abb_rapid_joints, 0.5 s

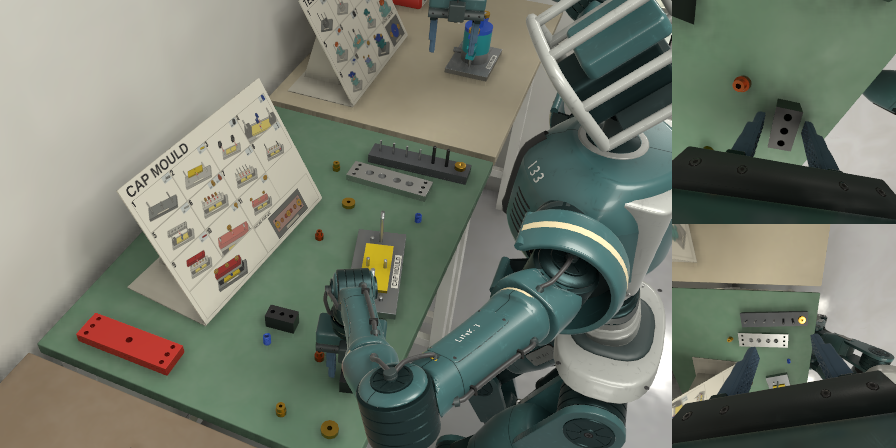R joints 131 72 -104 104 -71 111 -71, 379 -381 301, 0 0 -100, -97 -25 0, 70. L joints 101 69 -123 130 78 -70 -13, 329 276 24, 1 0 -100, -96 -27 -1, 50. Torso joints 398. Base. Camera 61 967 1046, 29 -68 -68, -92 -40 1
T_ROB_R: MoveAbsJ [131.3,72.2,-104.2,103.9,-71.3,111.5,-71.1], vmax, fine, tool0;
T_ROB_R: g_MoveTo 69.6;
T_ROB_L: MoveAbsJ [101.2,69.1,-122.8,129.7,78.0,-70.5,-13.0], vmax, fine, tool0;
T_ROB_L: g_MoveTo 49.8;
Set_torso [398.1];
Set_base [0.0,0.0,0.0];

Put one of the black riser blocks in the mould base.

T_ROB_L: MoveAbsJ [101.2,69.0,-122.7,129.3,78.7,-70.5,-13.4], vmax, fine, tool0;
T_ROB_L: g_MoveTo 0.0;
Set_base [-0.1,-0.1,0.0];
